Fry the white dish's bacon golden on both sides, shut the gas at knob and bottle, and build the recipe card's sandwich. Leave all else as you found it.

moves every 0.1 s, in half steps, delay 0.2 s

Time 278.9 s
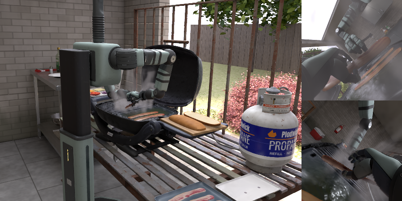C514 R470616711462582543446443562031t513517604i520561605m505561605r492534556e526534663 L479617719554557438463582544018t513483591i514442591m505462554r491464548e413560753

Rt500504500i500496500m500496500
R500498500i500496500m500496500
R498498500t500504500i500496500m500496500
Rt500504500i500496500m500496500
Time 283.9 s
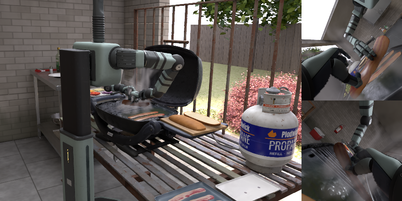C514 R470616712462582543446442561000t513533604i520545605m506543605r492536547e538544643 L472610727553560440461580546034t513493593i513429593m506464562r491466555e403551758

Re508542452
Re505542455
Re501542457
Re497542460
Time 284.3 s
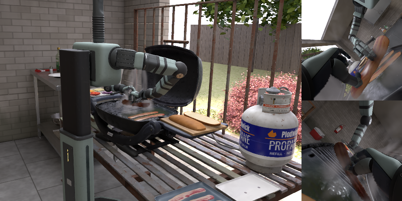C514 R470616712462582543446442561000t513533604i520545605m506543605r492536548e540553632 L472610727553560440461580546034t513493593i513429593m506464562r491466555e403551758

Re494544463
Re491540469 L498496498502500502500
R498498498493500495500 L484486513512500510500
R496498501486500488500 L470474529519500519500e482414515
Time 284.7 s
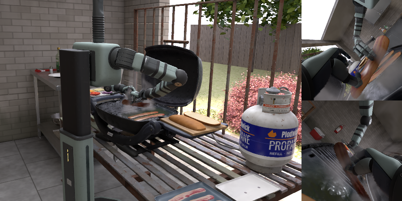C514 R470616712462582543446442561000t513533604i520545605m506543605r492536548e539562624 L472610727552561441460579546034t513493593i513429593m506464562r491466555e403550759

R492498503481500481500 L464468539524500522500
R492498503476500478500e501468542 L464466537526500522500
R493496505474500476500e497462553 L466466536526500524500
R494498503472500476500e492458562 L467468534526500524500
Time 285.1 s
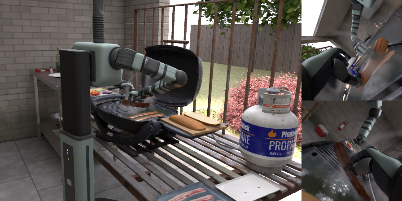C514 R469616712471590533441456567000t513533604i520545605m506543605r492536548e539557630 L466605734544575450451566557034t513493593i513429593m506464562r491466555e399530760

R494500503472500476500 L467470534526500522500
R495500505474500476500 L469472532524500520500
R492502503473500474500 L476476524519500517500
R494506503471502474500 L483484517512500512500
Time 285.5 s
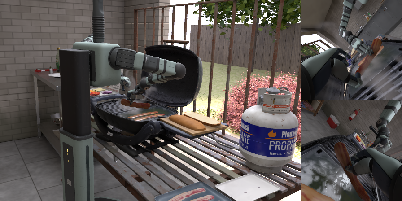C514 R469616713490599511435485574000t513533604i520545605m506543605r492536548e537548644 L457598744528591469440542568034t513493593i513429593m506464562r491466555e399511756

R494510503472502476500 L491492508507500507500
R494512503472502476500
R496514501472502476500 L499498496
R496516501472502476500e442488563
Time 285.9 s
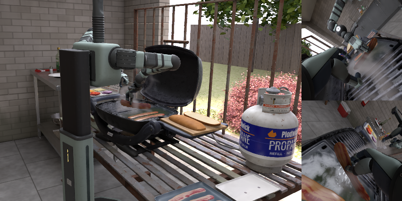C514 R468619713508599489436513575000t513533604i519545605m506543605r492536548e528539660 L454597747523594475438534571034t513493593i513429593m506464562r491466555e400505754

R496518501474502476500i500498500m499496498
R496520501474502476500
R498520500472502476500
R496520501474502476500
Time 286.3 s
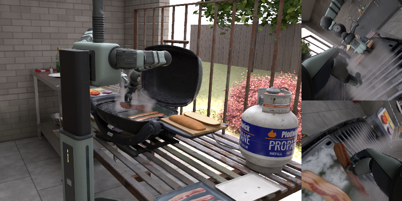C514 R468623713525592469442540571000t512533604i520545605m505544605r492536548e515536673 L454597747523594474438534571034t513493593i513429593m506464562r491466555e400505754

R496522499478502479500
R498524498483502485500
R500522498490500491500e464526516
R502520498
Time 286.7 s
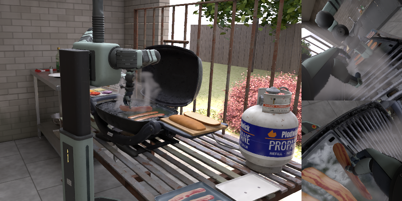C514 R468627714536581454450558564000t512533604i520545605m505543605r492536548e500538681 L454597747523594474438534571034t513493593i513429593m506464562r491466555e400505754

R501512496500500500500
hold
hold
hold
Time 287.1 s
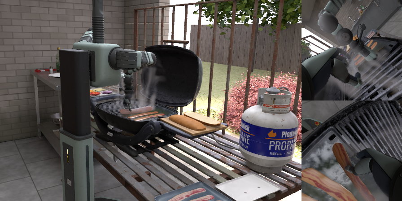C514 R468630713538579452451562562000t512533604i520545606m505543605r492536548e498541682 L455597747523594474438534571034t513493593i513429593m506464562r491466555e400505754

R500498498t500503499i500499499m500498499 L500498498
Rt500501500i500500501m500499500
Rt500499500i500501500m500501500
Ri500501500m500501500
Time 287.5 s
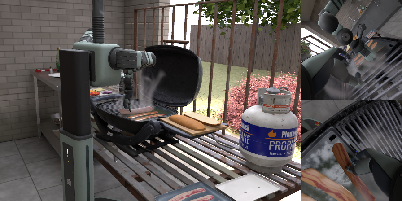C514 R468630713538579452451562562000t512532604i520545605m505543605r492536548e498541682 L454597747523594474438534571034t513493593i513429593m506464562r491466555e400505754

Rt500499500i500501499m500501500
Rt500499500i500503500m500502500
Rt500496499i500508499m500506500
Rt500495499i501511499m500507500r500499504
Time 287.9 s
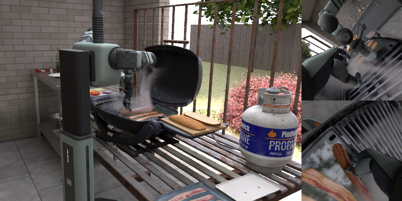C514 R468630713538579452451562562002t512529605i520545606m505545605r492536548e498541682 L454597747523594474438534571034t513493593i513429593m506464562r491466555e400505754

Rt500496500i501511499
Rt500499500i500503499r500499505
Rt500501500r500499504
Ri500497500r500499504
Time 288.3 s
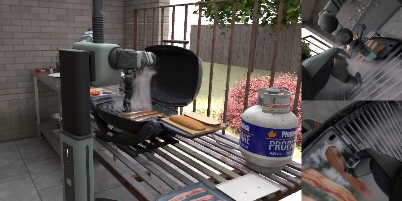C514 R468630714538579452451562562014t512525604i520554605m505551605r492535551e498541682 L454597747523594474438534571034t513493593i513429593m506464562r491466555e400505754

hold
hold
R495488505
R489476510
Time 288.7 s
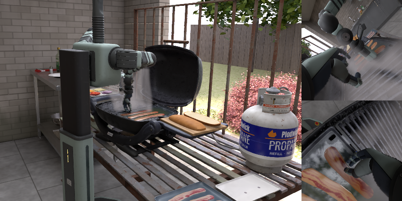C514 R468630714538579452451562562012t512527604i520551605m505551605r492533555e498541682 L454597747523594474438534571034t513493593i513429593m506464562r491466555e400505754

R494464503507500505500
R506460489514500510500
R528462471521500517500
R543466452526498522500e619494425
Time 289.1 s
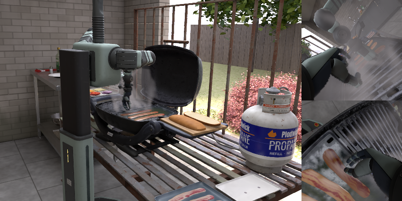C514 R467625715536581454450558564012t512527604i520551605m505552605r492533555e502536680 L454597747523594474438534571034t513493593i513429593m506464562r491466555e400505754

R548468445529498526500e622502406
R545470444529500526500e611506390
R543468444526500524500e597506380
R544468446526498524500e583510368
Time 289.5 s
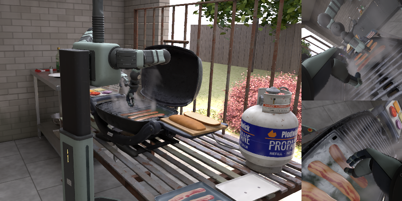C514 R476617705520595475440532574012t512527604i520551605m505552605r492533555e528536660 L455597747523594474438534571034t513493593i513429593m506464562r491466555e400505754

R544470446528498524500e566518359
R545472444530500523500
R547472443529500526500
R548474445529498526500
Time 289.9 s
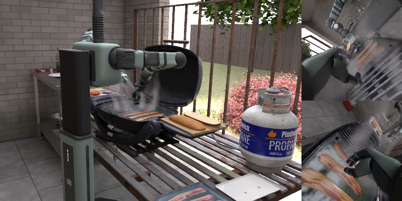C514 R484611696505600493436509577012t512527604i520551605m505552605r492533555e543538629 L454597747523594474438534571034t513493593i513429593m506464562r491466555e400505754

R548472445528498524500
R548474445528500524500
R546474446528500524500
R546474448528498524500
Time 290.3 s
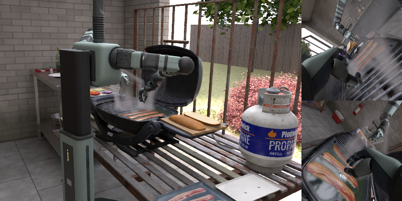C514 R493605685487598515437480575012t512527604i520551605m505552605r492533555e543541597 L455596747523594474438534571034t513493593i513429593m506464562r491466555e400505754

R544474448528498524500
R542476450526498524500
R534482460521500519500
R524488472514500514500
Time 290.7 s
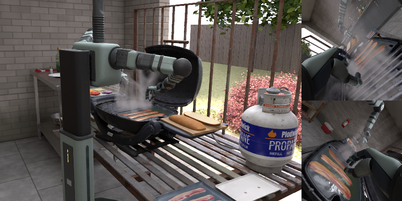C514 R503599674470588535442453567012t512527604i520551605m505552605r492533555e535540577 L455596747523594474438534571034t513493593i513429593m506464562r491466555e400505754

R510492484507498507500
hold
R498500500500500500500
R498500500
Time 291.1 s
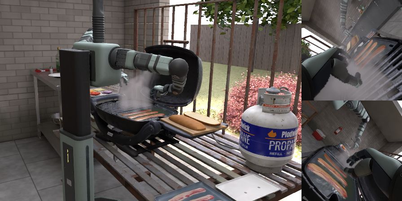C514 R507597669462582543446442561012t512527604i520551605m505552605r492533555e533540573 L455596747523594474438534571034t513493593i513429593m506464562r491466555e400505754

hold
hold
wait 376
R498498500 L511506482503500504500t500499499i500502498
R496498503 L527514465507500505500t500497499i500503500
